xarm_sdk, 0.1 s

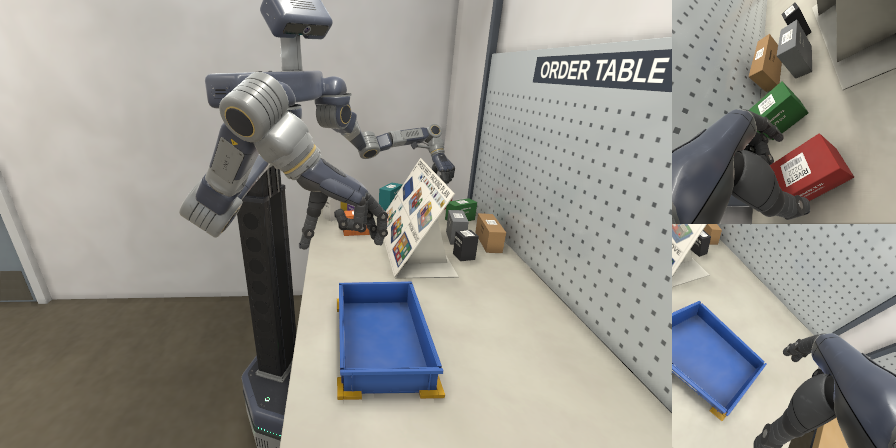R 362 -539 1170, 0 0 -100, 87 50 0, 96, tips 15 -12 123, 23 106 124, 6 106 125, -10 40 67, -22 39 60. L 448 526 942, 0 0 -100, -61 79 0, 53, tips 15 -1 125, 15 -93 126, 6 -44 74, -10 -40 66, -21 -39 60. Base. Camera 532 -1030 1421, -31 86 -40, 94 33 -2
right.set_servo_cartesian([362.1, -539.5, 1170.5, 180.0, 0.2, 120.1])
right.set_gripper_position(850)
right.move_thumb(15.1, -12.3, 123.0)
right.move_index(23.3, 105.5, 124.3)
right.move_middle(5.9, 106.2, 125.3)
right.move_ring(-9.7, 40.0, 66.6)
right.move_little(-21.6, 39.2, 59.6)
left.set_servo_cartesian([448.4, 526.3, 941.7, -179.9, 0.3, -142.4])
left.set_gripper_position(467)
left.move_thumb(15.3, -0.8, 124.8)
left.move_index(14.9, -93.2, 125.5)
left.move_middle(6.2, -43.8, 74.5)
left.move_ring(-10.0, -40.2, 66.1)
left.move_little(-21.5, -39.1, 59.8)
base.move(0.0, 0.0, 0.0)

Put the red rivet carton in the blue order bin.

right.set_servo_cartesian([362.3, -539.5, 1170.4, 180.0, 0.1, 120.1])
right.move_thumb(14.9, -11.9, 123.1)
right.move_index(22.6, 105.6, 124.3)
right.move_middle(5.5, 106.2, 125.3)
right.move_ring(-9.8, 40.0, 66.5)
right.move_little(-21.5, 39.2, 59.6)
left.set_servo_cartesian([448.5, 526.5, 938.9, -179.9, 0.2, -142.4])
left.set_gripper_position(445)
left.move_thumb(15.3, -3.7, 124.8)
left.move_index(14.9, -89.2, 125.5)
left.move_middle(6.2, -43.3, 74.3)
left.move_ring(-10.1, -40.2, 66.3)
left.move_little(-21.1, -39.5, 59.9)
